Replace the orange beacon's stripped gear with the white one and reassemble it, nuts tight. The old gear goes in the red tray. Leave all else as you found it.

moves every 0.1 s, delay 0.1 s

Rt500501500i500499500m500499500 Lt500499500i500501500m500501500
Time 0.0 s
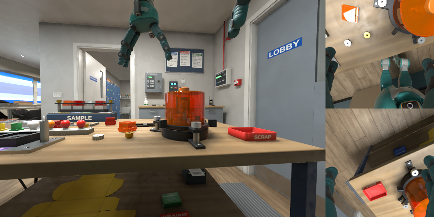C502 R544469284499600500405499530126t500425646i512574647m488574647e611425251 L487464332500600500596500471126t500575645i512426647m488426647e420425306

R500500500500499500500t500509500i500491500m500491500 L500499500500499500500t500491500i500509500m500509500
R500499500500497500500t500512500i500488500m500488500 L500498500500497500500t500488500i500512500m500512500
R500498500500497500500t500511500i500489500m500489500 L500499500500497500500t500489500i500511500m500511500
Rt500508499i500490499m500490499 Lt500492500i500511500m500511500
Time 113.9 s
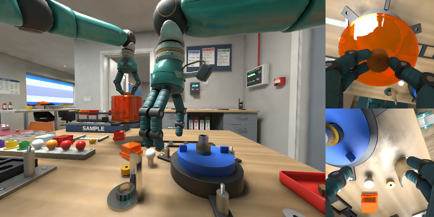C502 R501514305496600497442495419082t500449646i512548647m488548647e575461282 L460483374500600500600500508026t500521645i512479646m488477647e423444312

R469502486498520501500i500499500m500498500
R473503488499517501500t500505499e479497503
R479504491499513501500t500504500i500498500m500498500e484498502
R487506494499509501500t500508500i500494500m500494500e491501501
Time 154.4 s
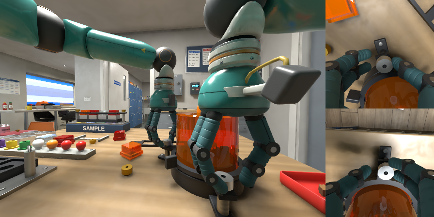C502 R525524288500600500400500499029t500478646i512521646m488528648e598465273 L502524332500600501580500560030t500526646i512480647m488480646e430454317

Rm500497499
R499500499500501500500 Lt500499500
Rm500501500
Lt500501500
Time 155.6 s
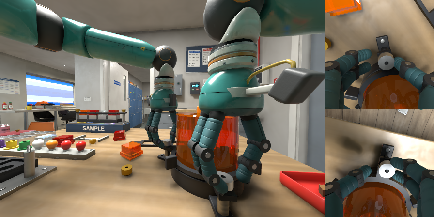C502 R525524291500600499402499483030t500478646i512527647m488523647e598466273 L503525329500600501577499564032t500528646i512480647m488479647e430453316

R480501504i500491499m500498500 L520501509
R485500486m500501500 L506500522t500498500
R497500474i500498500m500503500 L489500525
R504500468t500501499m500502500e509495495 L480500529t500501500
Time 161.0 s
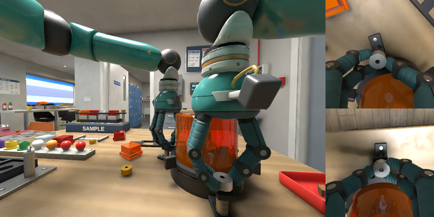C502 R523525290500600500401500510013t500485644i512517646m488514646e596467274 L505526332499600499582501557013t500515644i512480647m488489645e433455317

R500500498500507500500e499496500 L498500503501507500500
R500500498500507500500 L498500504501508500500e499496499
R500500498500506500500 L498499504501507500500e499496499
R500500498499506500500 L498499504501507499500
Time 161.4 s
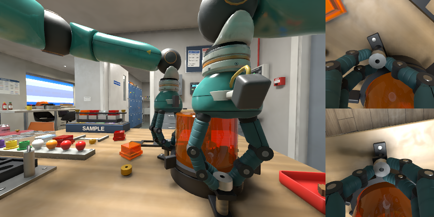C502 R523525290500600500402500521012t500485644i512518646m488511645e596466274 L505525331500600499588501547013t500514644i512480647m488490645e433455317

R500500498499507499500i500478490m500487494 L498499504501507499500i500530486m500509496
R499500498500507499500 L498499505501507499500
R499500498500507500500 L498500505501506500500
R499500498499507500500 L498499506501506500500
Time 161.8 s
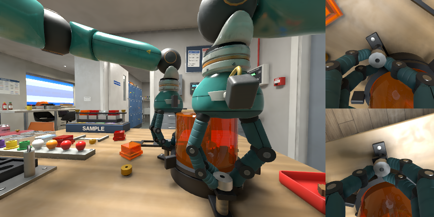C502 R523525290500600500404500528012t500485644i512518646m488511645e596466274 L505525331500600499592500539011t500514644i512479647m488492644e433455317

R499500498499507500500 L498499506501506499500t500478489i500531485m500506497
R499500499500507500500 L498499506501506499500
R499500499500507500500 L498499506502506499500
R500500499500507500500 L498499505501507499500
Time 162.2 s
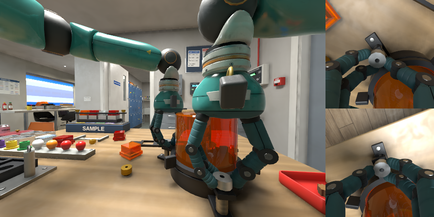C502 R523525289500600500407500537013t500485644i512517646m488512645e596466274 L505525331500600499595501531010t500513644i512479647m488492644e433455318

R500500500500506500500 L498499505501506499500
R500500500500504500500m500483493
L498499505501501500500
hold
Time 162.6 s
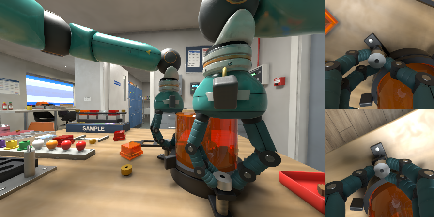C502 R523525289500600500411500545013t500485644i512517646m488513645e597466274 L505526331500600499597500523009t500513644i512480647m488493644e433456318

Lt500479489m500504498
Rt500517492i500484494m500487495
Rt500506498i500494499m500495499
Rt500499500i500501500m500501500 Li500531484
R500500500500499500500t500498500i500502500m500502500
Rt500497500i500503500m500503500
Rt500496500i500503500m500504500
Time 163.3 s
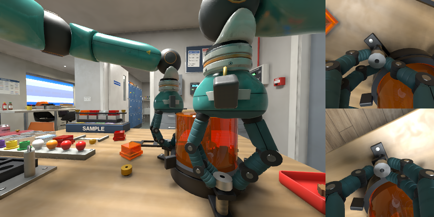C502 R523525289500600500410500545018t500483644i512520647m488516646e597466274 L505526331500600499597500522009t500513644i512480647m488493644e433456318

R499500501499497500500t500493500i500506499m500508500
R499500501499480499500t500493500i500506499m500509500
R499500501499461499500t500495501i500503500
R500500501499452500500m500503501 Li500532484m500503499
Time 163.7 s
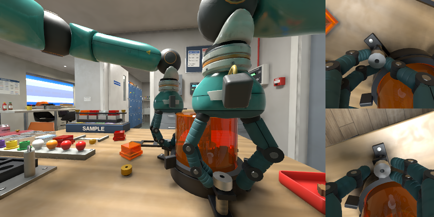C502 R523525289501600500403501526031t500476645i512525646m488524646e596466274 L505526331500600499597500522009t500513644i512480647m488493644e433456318

R500500501499451500500e500501500
R500501501500450500500t500499500m500499500
R499500500500453500500m500499500
R500500500499471499500
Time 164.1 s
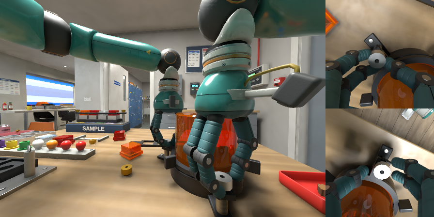C502 R523525289500600500411500455034t500474645i512525646m488526647e596467274 L505526331500600499597500522009t500513644i512480647m488493644e433456318

R500500501499489499500
hold
hold
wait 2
R499501501
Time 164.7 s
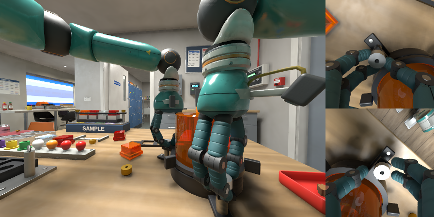C502 R523525289501600500420500440034t500474645i512525646m488525647e596468274 L505526331500600499597500522009t500513644i512480647m488493644e433456318

hold
Lt500480490i500532483m500502500
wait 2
R498500502500501500500t500504500i500495500m500495500
hold
R498500502500501500500t500504500i500495500m500495500
Rt500504500i500495500m500495500
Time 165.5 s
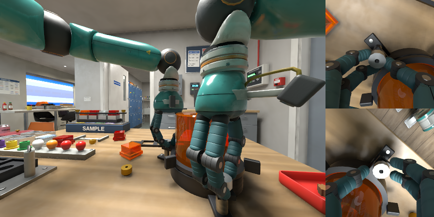C502 R522525290501600500419500441031t500475645i512523647m488523647e596468275 L505526331500600499597500522010t500513644i512480647m488493645e433456318

Rt500504500i500495500m500495500
R500500501t500504500i500495500m500495500
Rt500504500i500499500m500495500 Li500533482
R500500501500501500500t500501500i500499500m500499500
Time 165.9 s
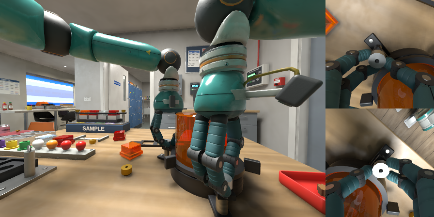C502 R522525290501600500419500441019t500481645i512518647m488517647e595468275 L505526331500600499597500522010t500513644i512480647m488493645e433456318

R501500501500507500500t500510496i500491497m500492497
R501501501500514500500t500519491i500484493m500485493
R500501501501517500500t500518492m500484493
R500500500501518500500t500518492i500484494
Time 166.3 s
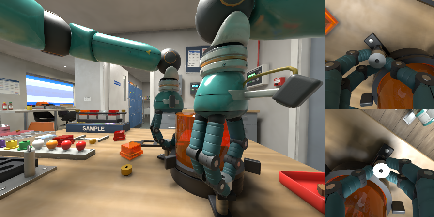C502 R522525290500600500412500453015t500484644i512516646m488515646e596468275 L505526331500600499597500522010t500513644i512480646m488493645e433456318

R500499501500519500500i500484494e501495499
R500499501500519500500t500520490i500483493m500484493
R500500501501519500500t500523488i500482492m500481492
R500500502501519500500
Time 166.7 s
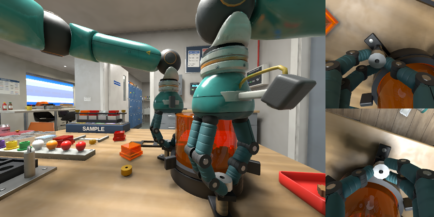C502 R522525289501600500402501478013t500484644i512514646m488515646e596467275 L505526331500600499597500522010t500513644i512480646m488493645e433456318

R500499502500519500500m500480491 Lm500501500
R500499503500519500500
R500499503501515500500
R500500501500498500500 L500501501500500500500
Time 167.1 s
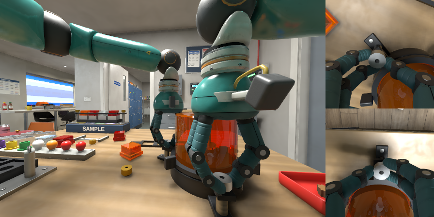C502 R523525289501600499400501501013t500484644i512513645m488516646e596467275 L505526331500600499597500522010t500513644i512480646m488493645e433456318

Ri500486494m500477490
hold
hold
hold
R499500502500499500500t500519491i500488495m500481492 Lt500484493i500527487m500500499
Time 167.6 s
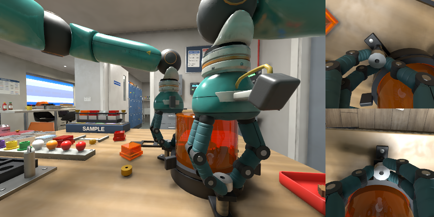C502 R523525289501600499400501499013t500484644i512512645m488517646e596467274 L505526331500600499597500523010t500513644i512480646m488493645e433456318

Rt500507497i500495498m500493497 L500501501500499500500t500494498i500511496m500501500
Rt500499500i500501500m500501500 Lt500501500i500499500m500499500
R500499502t500498500i500502500m500502500 L499499501t500502500i500498500m500498500
R500492502t500498500i500503500m500503500 L499490502t500503500i500498500m500496500
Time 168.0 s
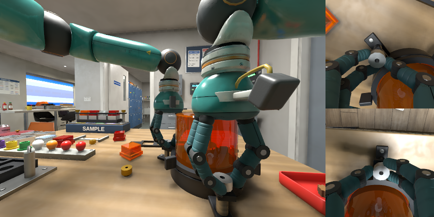C502 R523525289500600499400500498016t500482644i512513646m488518646e596467274 L505526331500600499597500524012t500514644i512479647m488492645e433456318

R501484501t500497500i500504500m500504500 L500478502t500504500i500497500m500495501
R506480499500501500500t500488500i500514500m500511500 L500465501t500512500i500490500m500482501
R513482497t500486501i500518500m500513500 L500458500500501500500t500512501i500493500m500482501
R524487494i500514501 L502461502500503500500i500497500m500487501
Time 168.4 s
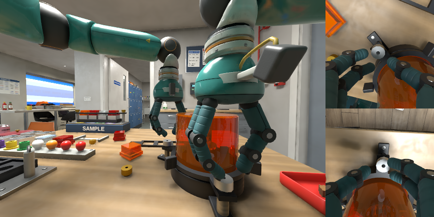C502 R524519288500600499400500499032t500475645i512523646m488525646e597464273 L505515331500600499597500523029t500523645i512473647m488481646e432452316

R534491492 L506470506500505500500
R542493490 L515485515500510500500
R545492490500500500500t500499500 L524499523500517500500
R547492490t500499500e536493461 L534511527500524500500
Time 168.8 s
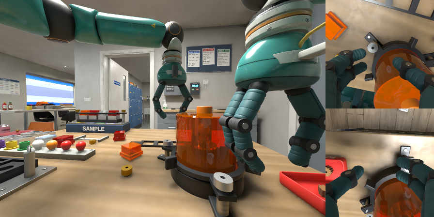C502 R537515286500600499400500499049t500467645i512533647m488533646e609462265 L508505334500600499599500515039t500528645i512471647m488473647e436448316

R546492489500500500500 L542517527500528500500
R543492490 L547519520501531500500
R538494490 L550520512501532500500
R528495493500500500500 L552519503501531499500
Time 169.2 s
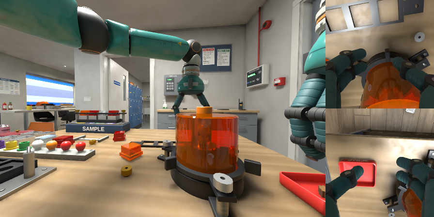C502 R559512281500600500400500499050t500466645i512533647m488533646e623460247 L527512346499600498595501470040t500529645i512472647m488473647e456455317

R519497496 L551520495501529499500
R509498498 L543525490501524499500
L532530490501518499500
L518528494501510500500
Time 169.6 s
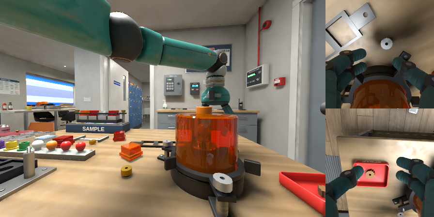C502 R566511280500600500400500499050t500466645i512533647m488533646e628459238 L545520344499600499579500439040t500529645i512472647m488473647e478462312

L508522497501504500500
L501511499
hold
hold
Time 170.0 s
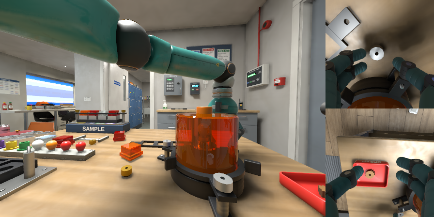C502 R566511280500600500400500499050t500466645i512533647m488533646e628459238 L549529342499600500573501432040t500529645i512472647m488473647e483468310

hold
hold
hold
R501500500
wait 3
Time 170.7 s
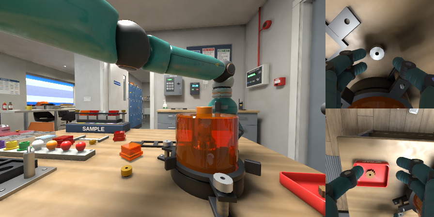C502 R566511280500600500400500499050t500466645i512533647m488533646e628459238 L549529342499600500573501432040t500529645i512472647m488473647e483467310

L500506502500500499500t500495500i500506500m500505500
L500513504
L500516504t500495500m500505500
L501513502t500495500i500506500m500505500
L500508500t500495500i500506500m500505500
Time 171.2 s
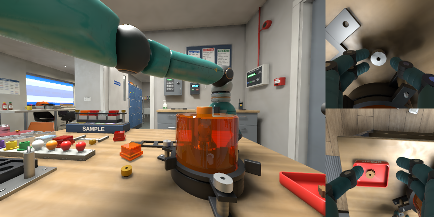C502 R566511280500600500400500499050t500466645i512533647m488533646e628459238 L549534343500600500573500432030t500524645i512477647m488477647e483470310

Lt500495500i500506500m500505500
Lt500495500i500506500m500505500
Lt500495500i500506500m500505500
Lt500501500i500501500m500505500
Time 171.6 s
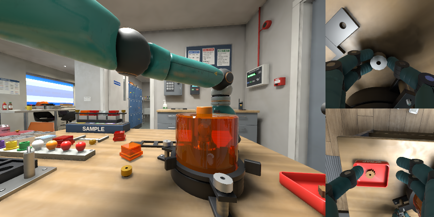C502 R566511280500600500400500499050t500466645i512533647m488533646e628459238 L549536344500600500573500432018t500518646i512483647m488483647e483471310

Lt500498499i500503499m500502499
Lt500493497i500506497m500504498
Lt500489496i500508497m500506497
Lt500491497i500506498m500505498
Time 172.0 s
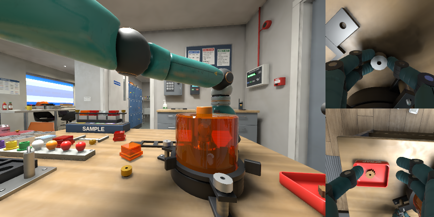C502 R566511280500600500400500499050t500466645i512533647m488533646e628459238 L549536344500600500573500432016t500518645i512485647m488484647e483471310

hold
L500498500
L500491501
L500482500
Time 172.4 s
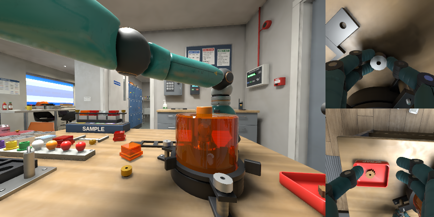C502 R566511280500600500400500499050t500466645i512533647m488533646e628459238 L549535343500600500573500432016t500517645i512485647m488484646e483471310

L500471498
L500464495
L500464487
L500470477
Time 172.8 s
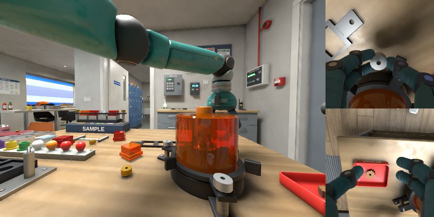C502 R566511280500600500400500499050t500466645i512533647m488533646e628459238 L549522342500600500573500432016t500517645i512485647m488484646e482465310

L500480472e490483503
L500488470e490486502
L500496477499500500500
L500499486
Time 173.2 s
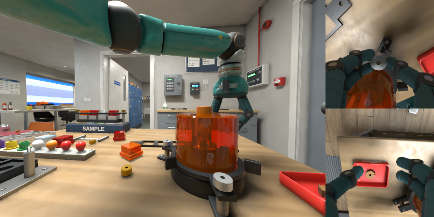C502 R566510280500600500400500499050t500466645i512533647m488533646e628459238 L550514330500600500573500432016t500517645i512485647m488484646e478458311

L500502493
R500500500
hold
hold
L500507500
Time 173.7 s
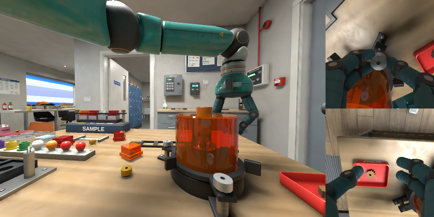C502 R566511280500600500400500499050t500466645i512533647m488533646e628459238 L550515328500600500573500432016t500517645i512485647m488484646e477457311

L500513500
L500516500
L500515500
L500513500
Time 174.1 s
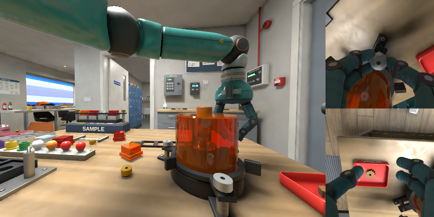C502 R566511280500600500400500499050t500466645i512533647m488533646e628459238 L550520328500600499573500432016t500517645i512485647m488484646e477459312

L500511500
L500508500
L500505500500503500500
L500502500500518500500
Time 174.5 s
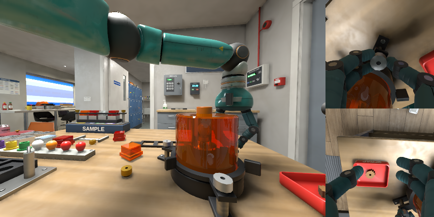C502 R566511280500600500400500499050t500466645i512533647m488533646e628459238 L550524328500600499573500431016t500517645i512485647m488484646e477462312

L500501501500534500500t500492497i500507498m500506498
L500501501500542500500t500491497m500507498
L501501501500541499500t500489496i500508497
L501499501500526499500
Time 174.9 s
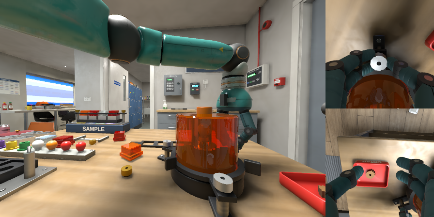C502 R566511280500600500400500499050t500466645i512533647m488533646e628459238 L550524328500600499539500408015t500517645i512485647m488485646e477463312

L501498501
L501498501
hold
L501498501
hold
Lt500492497i500505498m500505498
L501499501t500497499i500502499m500502499
L501500501t500501500i500499500m500499500
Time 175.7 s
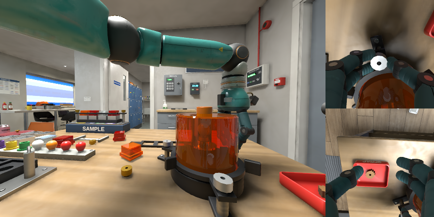C502 R566511280500600500400500499050t500466645i512533647m488533646e628459238 L550524328500600499517499401016t500518645i512485647m488484646e477463313

Lt500502500i500498500m500498500
L504501502t500503500i500497500m500496500
L516501509500500500500t500503500i500496500m500496500
L524500514
L507499509i500497500
